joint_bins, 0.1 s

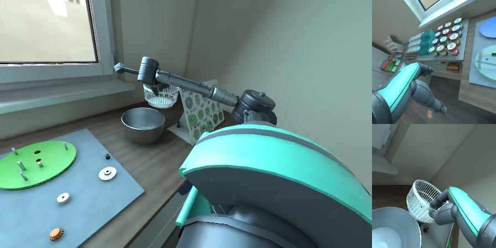R joints 95 94 -75 116 30 -96 85, 463 -580 237, 15 -42 -90, 30 -84 44, 0, tips 15 39 123, 23 51 126, 6 52 125, -10 43 56, -22 42 51. L joints -1 61 45 135 56 -108 43, 388 429 212, 0 0 -100, -86 -51 1, 96, tips 15 12 123, 21 -106 124, 4 -106 125, -13 -107 122, -28 -104 102. Torso joints 186. Base. Head -65 28. Camera 127 -83 471, 27 -80 -54, -89 -42 18

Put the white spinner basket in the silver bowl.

128 128 128 142 128 124 132 0 128 128 128 128 128 128 128 128 128 128 128 128 128 128 128 129 129 128 128 129 127 128 255 128 128 128 128 128 128 128 128 128 128 128 128 128 128 128 127 128 128 128 128 128
